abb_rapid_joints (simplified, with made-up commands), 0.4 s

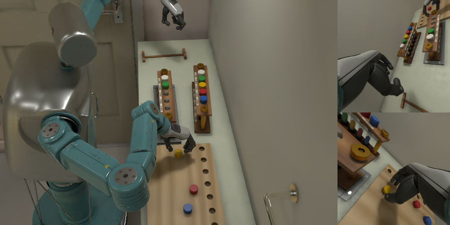R joints 119 50 -100 137 61 -82 90, 471 -163 60, 0 0 -100, 100 0 0, 37, tips 15 21 124, 21 73 125, 4 73 125. L joints 142 75 -101 100 113 -78 -13, 498 355 210, 0 0 -100, -76 65 0, 19, tips 17 -23 106, 17 -71 107, 6 -43 75. Torso joints 190. Base. Camera 367 -965 1066, 6 70 -72, 100 -8 0
T_ROB_R: MoveAbsJ [119.0,49.9,-100.1,136.5,60.5,-82.4,90.1], v10, fine, tool0;
T_ROB_R: g_MoveTo 36.5;
T_ROB_R: Set_thumb [14.7,21.4,124.2];
T_ROB_R: Set_index [21.3,73.1,125.3];
T_ROB_R: Set_middle [3.6,72.8,125.1];
T_ROB_L: MoveAbsJ [141.8,74.8,-101.1,99.8,113.1,-77.6,-12.8], v10, fine, tool0;
T_ROB_L: g_MoveTo 18.9;
T_ROB_L: Set_thumb [17.5,-23.2,105.9];
T_ROB_L: Set_index [16.9,-70.6,107.2];
T_ROB_L: Set_middle [6.5,-43.5,74.5];
Set_torso [190.3];
Set_base [0.0,0.0,0.0];

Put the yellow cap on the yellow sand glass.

T_ROB_R: MoveAbsJ [117.4,49.2,-101.0,136.3,58.2,-82.4,90.8], v20, fine, tool0;
T_ROB_R: g_MoveTo 33.6;
T_ROB_R: Set_thumb [14.7,24.5,124.2];
T_ROB_R: Set_index [21.3,71.1,125.3];
T_ROB_R: Set_middle [4.6,69.8,125.1];
T_ROB_L: g_MoveTo 18.6;
T_ROB_L: Set_thumb [18.1,-23.2,105.9];
T_ROB_L: Set_index [17.0,-70.7,107.2];
T_ROB_L: Set_middle [6.5,-43.5,74.6];
Set_base [0.0,0.1,0.0];
